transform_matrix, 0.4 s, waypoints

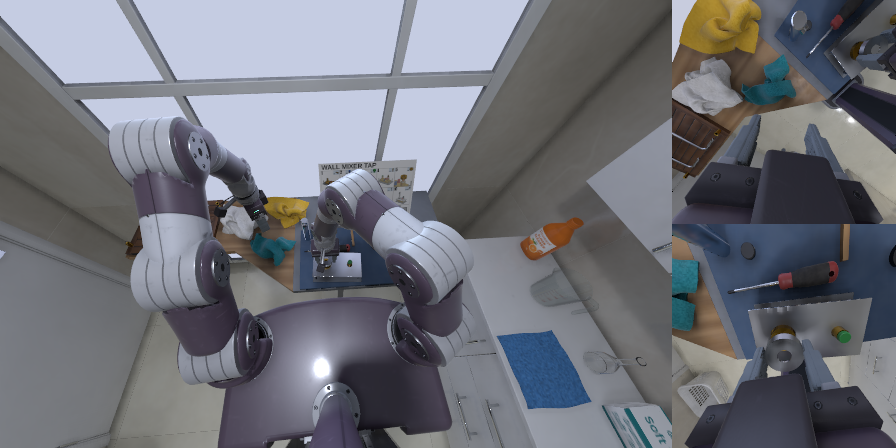R 361 3 130, 1 1 -100, -1 -100 -1, 51. L 450 214 289, -1 -1 -100, -88 -48 1, 64. Base. Camera 12 -5 922, 53 -5 -84, -9 -100 0
right matrix: 1.000 -0.012 0.012 0.361 -0.012 -1.000 0.008 0.003 0.012 -0.008 -1.000 0.130; gripper: 0.051
left matrix: 0.482 -0.876 -0.008 0.450 -0.876 -0.482 -0.008 0.214 0.003 0.010 -1.000 0.289; gripper: 0.064
base: 0.000 0.000 0.000

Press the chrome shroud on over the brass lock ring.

right matrix: 1.000 -0.020 0.014 0.362 -0.020 -1.000 -0.001 0.005 0.014 0.000 -1.000 0.122; gripper: 0.042
left matrix: 0.482 -0.876 -0.008 0.450 -0.876 -0.482 -0.007 0.213 0.003 0.010 -1.000 0.289
